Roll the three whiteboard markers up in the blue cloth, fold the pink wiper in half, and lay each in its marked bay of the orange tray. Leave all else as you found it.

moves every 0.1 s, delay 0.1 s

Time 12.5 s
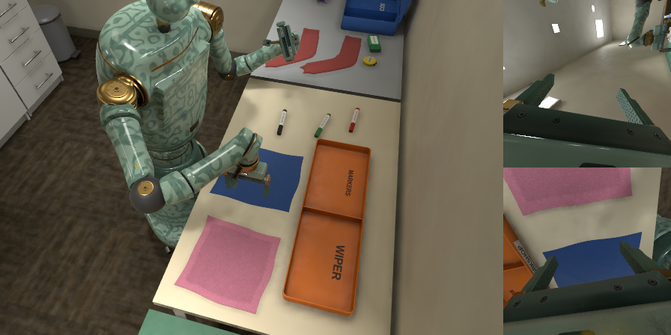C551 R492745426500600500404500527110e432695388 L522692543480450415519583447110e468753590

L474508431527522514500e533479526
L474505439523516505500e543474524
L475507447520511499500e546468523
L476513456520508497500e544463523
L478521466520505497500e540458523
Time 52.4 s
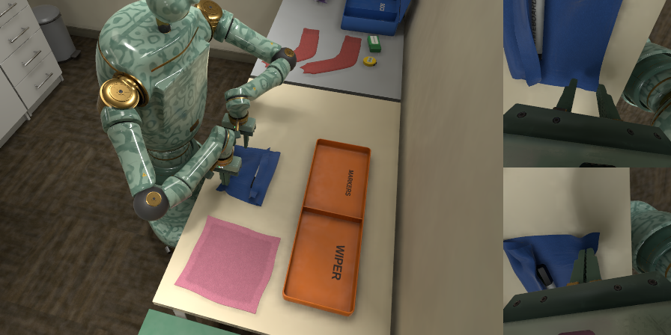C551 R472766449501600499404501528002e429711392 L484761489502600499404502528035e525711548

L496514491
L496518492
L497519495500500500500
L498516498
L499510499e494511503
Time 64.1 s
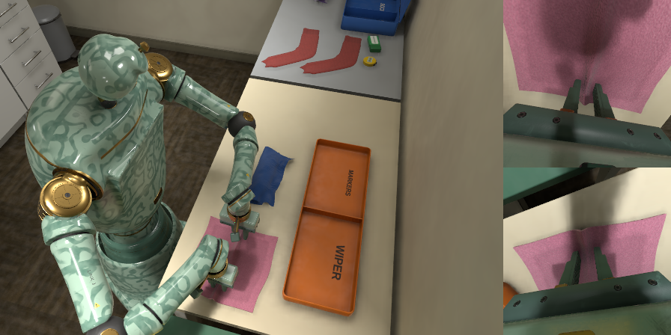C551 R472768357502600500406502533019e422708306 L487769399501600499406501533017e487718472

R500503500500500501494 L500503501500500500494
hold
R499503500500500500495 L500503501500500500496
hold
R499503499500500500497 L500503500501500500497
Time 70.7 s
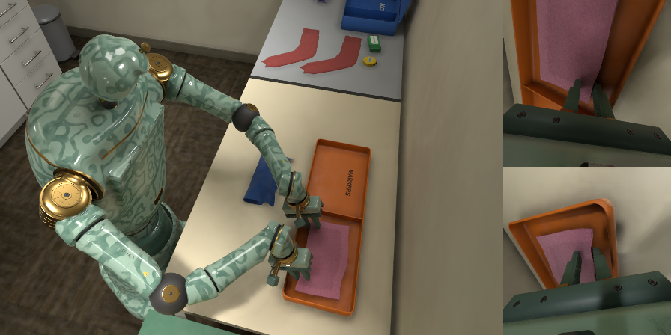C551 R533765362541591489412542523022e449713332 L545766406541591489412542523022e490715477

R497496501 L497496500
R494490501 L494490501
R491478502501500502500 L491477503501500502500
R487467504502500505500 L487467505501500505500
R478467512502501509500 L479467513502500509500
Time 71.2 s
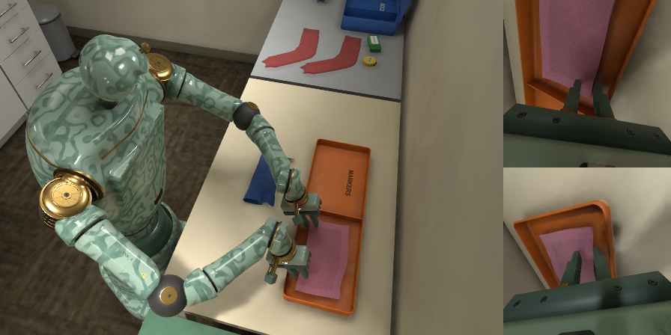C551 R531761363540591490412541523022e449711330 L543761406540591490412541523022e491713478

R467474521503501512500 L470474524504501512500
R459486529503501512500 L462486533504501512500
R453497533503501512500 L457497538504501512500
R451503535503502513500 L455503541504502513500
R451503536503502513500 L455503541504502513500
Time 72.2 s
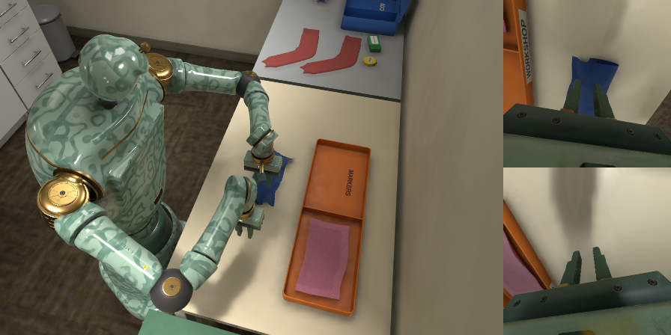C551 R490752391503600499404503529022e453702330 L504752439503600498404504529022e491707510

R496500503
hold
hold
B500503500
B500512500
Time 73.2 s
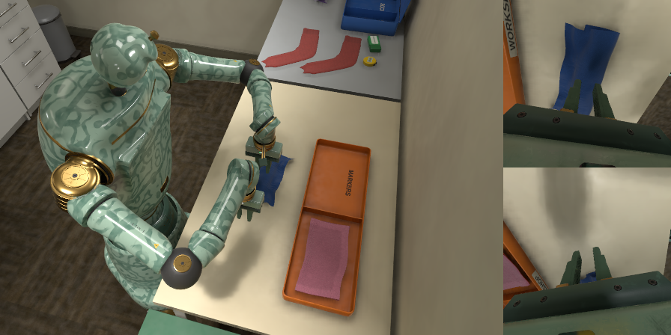C551 R491752408500600500404500529022e457701345 L506752456500600500404500529022e495706527

B500553500
B500549501
B500541501
B500531500
B500519500
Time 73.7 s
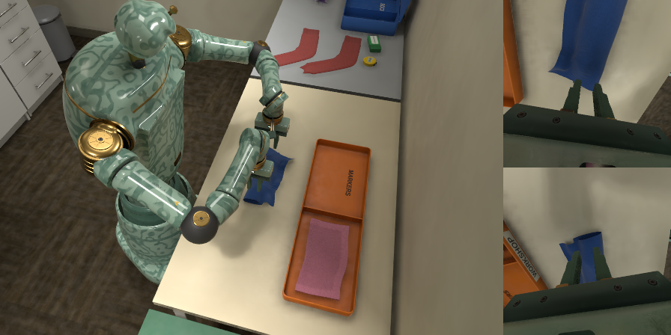C551 R498752435500600499404500529022e464701372 L513753482500600500404500529022e502706553

hold
hold
hold
hold
hold
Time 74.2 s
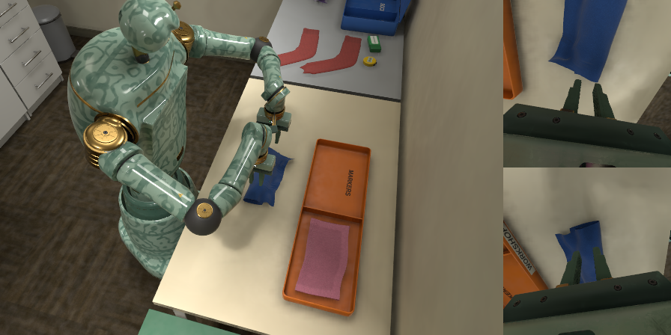C551 R499752439500600500404500529022e466701376 L514752486500600500404500529022e503706558

hold
hold
R498504499500500500540 L499504498500500500540
R497510497500501500540 L498511497500501500540
R495520494500502500540 L497521494500502500540
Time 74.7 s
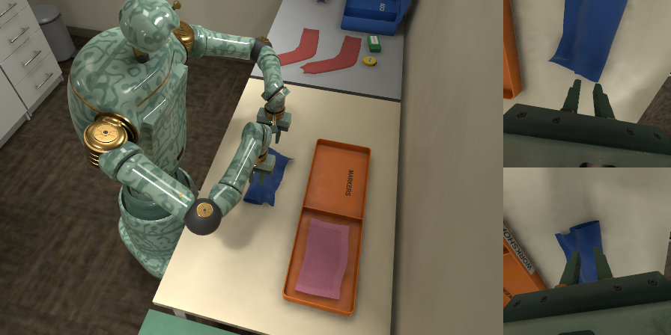C551 R499753439500600500404500529040e465702376 L514753486500600500404500529037e503707557

R494528492500502500526 L496528492500502500526
R495528495 L497528494
R498524498 L499523498
R499516500 L500516500
R499509500 L499510500
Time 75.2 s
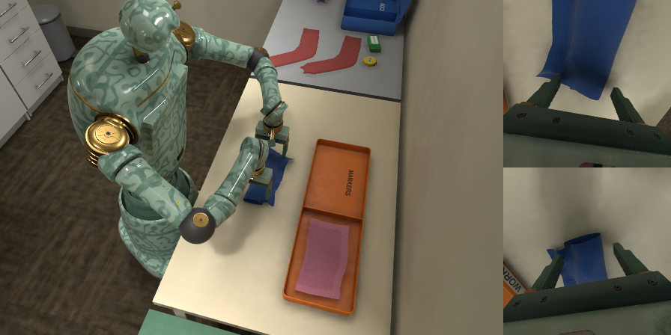C551 R497766436500600500405500532088e461710375 L513766484499600500405499531088e500715554

R500504500 L499504500
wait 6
L500499500
hold
L499499500
L499499500
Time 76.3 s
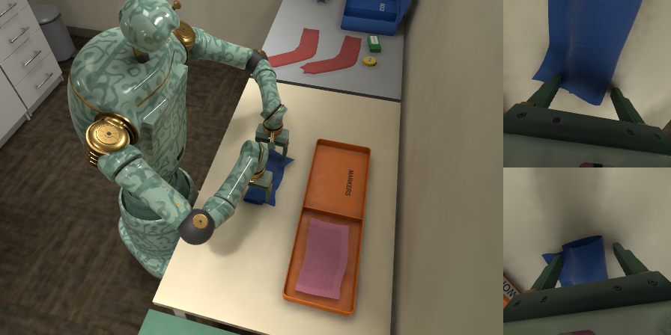C551 R497768436500600500405500531088e460712375 L513769484500600500405499531088e499717554

hold
R499500500500500500460 L500500500500500499460
R499500500500500500460 L500500500500500499460
R500500500500500500460 L499500500500500500460
R500500500500500500490 L499500500500500500490
R499500500500500500490 L499500500500500500490
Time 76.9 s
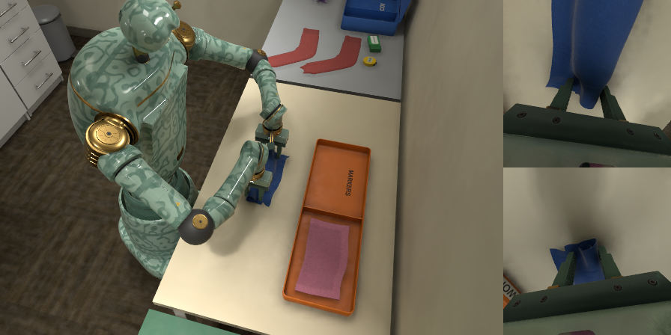C551 R497769436500600500405500532039e460712375 L513769483500600500405500531045e499717554

R499500500500500500490 L499500500500500500490
R500500500500500500490 L500500500500500500490
R500500500500500500490 L500500500500500500490
R499500501500500500490 L500500501500500500490
R499500500500500500490 L499499501500501500490
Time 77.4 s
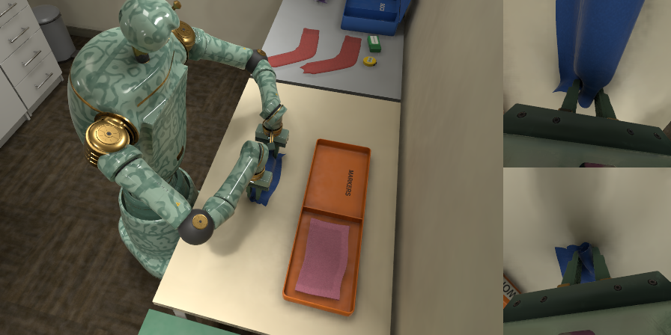C551 R497769436500600500405500532011e460712375 L513769483500600500405500531017e499717554

R500499500500500500495 L499499500500500500492
R500497500500500500495 L500497500500500500492
R500496499 L500494500
R499492499 L500491500500500500495
R499489500 L500489500
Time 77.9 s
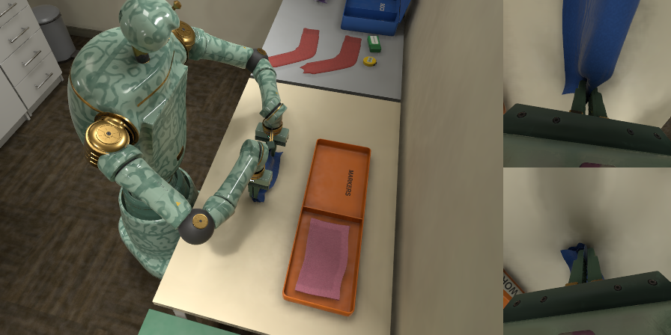C551 R497767436500600500405500531004e460711375 L513767483500600500405500532004e499716555

R500491500 L499490500
hold
R500498500
hold
hold
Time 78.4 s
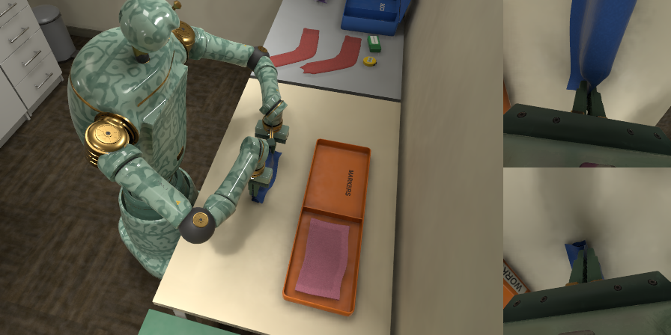C551 R497764436500600500405500532004e461709374 L513764483500600500405500531004e500714555

R500494500 L500494500
R501487500500500499500 L501487500500500499500
R503476499499500497500e504488497 L504476500499500497500e505489501
R507467498498500496500 L507467499498500496500e507484501
R517465498498499495500 L517465500498500495500e507481501
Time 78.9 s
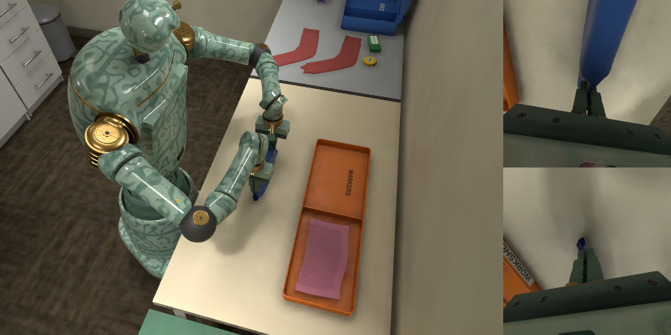C551 R498756436503600499405503531004e462706374 L514757483503600499405503531004e502711555

R529469499498499493500 L528469500498499494500
R540481500498498492500 L539480500498498492500
R548491500497498492500 L545491501497498491500
R552497500497498492500 L548497501497498492500
R552499501498498492500 L548499501497498492500
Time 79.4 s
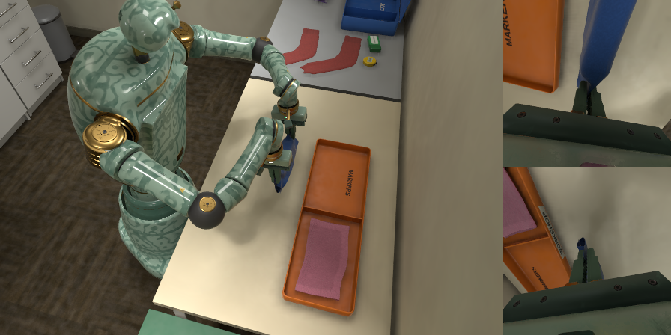C551 R518745435516599495406517528004e468698379 L533746484516599495406516528004e504705555

R550503500498498491500 L547502500497498491500
R547507499498498491500 L545507499498498490500
R540515496497499491500 L539515497498499490500
R533522494497499491500 L533522494497500491500
R529524493498499491500 L529524492497500491500
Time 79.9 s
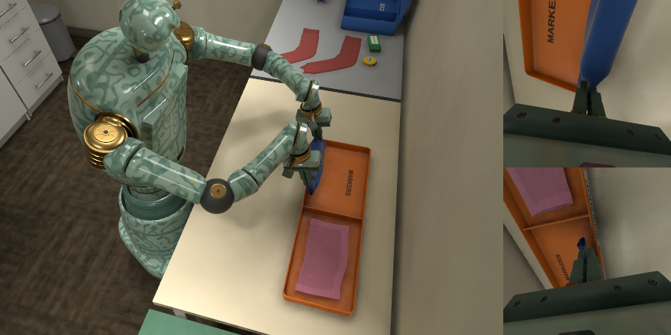C551 R543750435530595491408531525004e473702392 L556750484530595492408531525004e504709550

R528522492498500491500 L528523492498500491500
R529520491498500492500 L529520491498500492500
R529517492498500492500 L529517491498500492500
R525514493498500494500 L524514493498500493500
R519512494499500496500 L518512495499500495500
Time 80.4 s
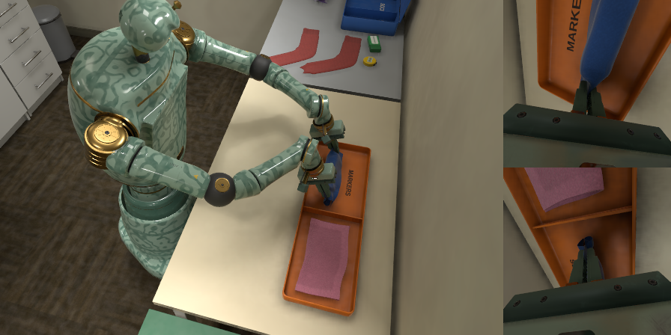C551 R559761431542590488413544524004e474706400 L572761479542590489413543523004e503714542

R512509496499499497500 L512509496499500497500
R507506497 L507505497
R503503499500500498500 L503502499
hold
hold
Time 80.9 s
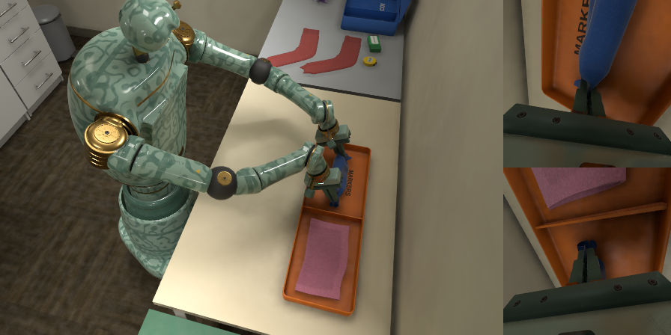C551 R564764429545588488415547523004e475706406 L577764478545589488414547523004e503715537

hold
hold
hold
hold
R500499500500500500540 L500500500500500499540
hold
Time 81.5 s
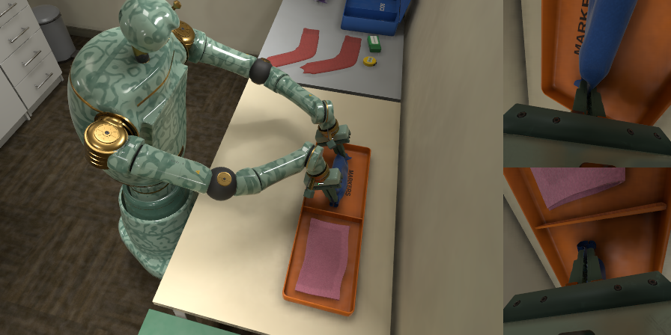C551 R564764429546588488415547523006e475707405 L577765478545588488415547523007e503715537

L499499500500500500500
hold
R498497500 L498496500
R495491501500500501500 L496491501
R492483502 L492483502500500501500
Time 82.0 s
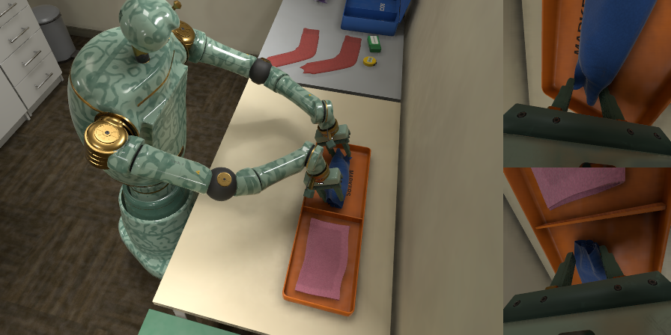C551 R564763429545588488415547523044e475707405 L577764478545588488415547523044e503715538

R488474504500500501500 L487474503500500502500
R483468505501500502500 L483468504501500502500
R477466506501500504500 L477466507501500504500
R469469508501500506500 L469468509502500506500
R458473512502500508500e497490480 L458472512502500508500
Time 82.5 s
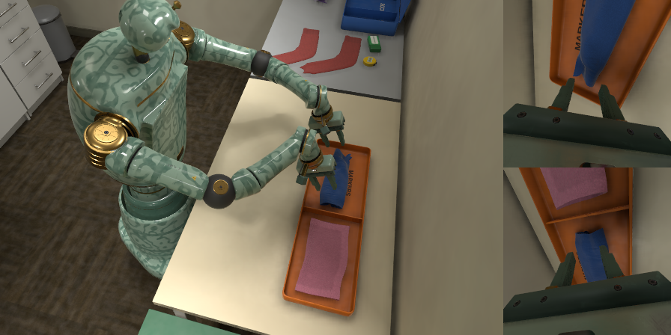C551 R555748432542590489413543523044e474704397 L568749480541590489413543523044e504711544

R450475514503500510500 L450475514503500510500
R447477515503500511500 L447476515503500510500
R452479513502501510500 L451479514503500510500
R463485510501501508500 L463485511503500508500
R476490507501500506500 L476491507502500506500
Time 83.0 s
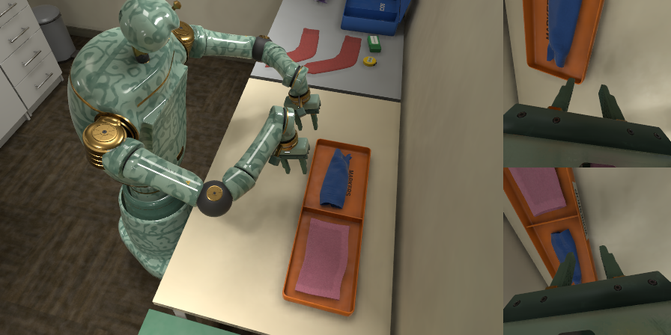C551 R529736438527596493407528525044e472697387 L542736487527596493407528525044e504704556

R489496503 L489496503
hold
hold
R499499500
hold
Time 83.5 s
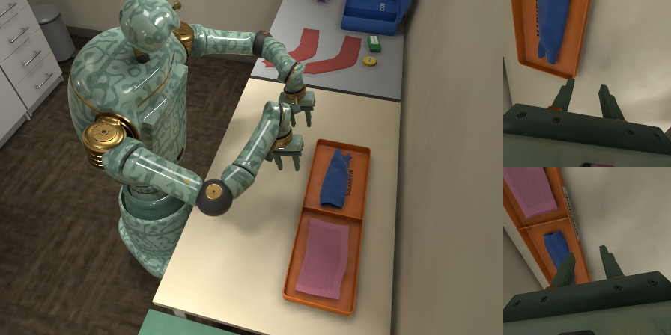C551 R525734440523597493406524525044e473694385 L538735488524597494406524525044e504701558

hold
hold
hold
hold
hold
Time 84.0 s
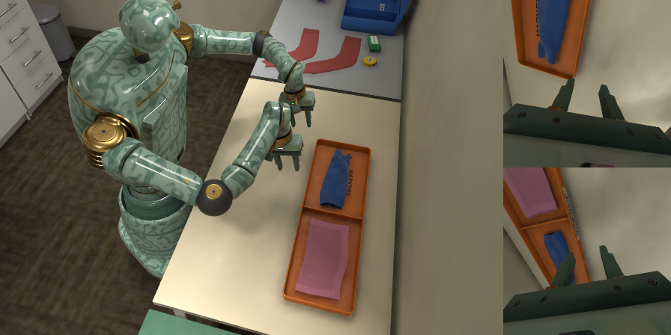C551 R525734439523597493406524525044e473694385 L538735488523597494406524525044e504701558

hold
hold
hold
hold
hold
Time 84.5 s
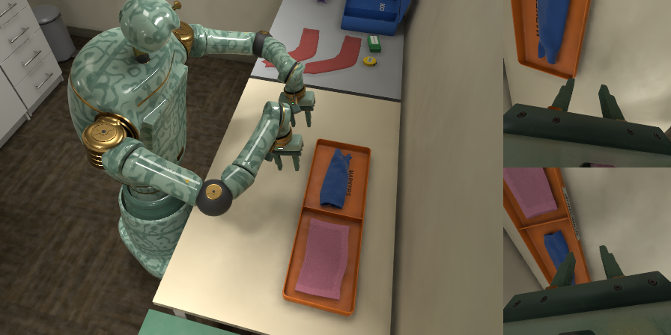C551 R525734439523597493406524525044e473694385 L538735488523597494406524525044e504701558

done
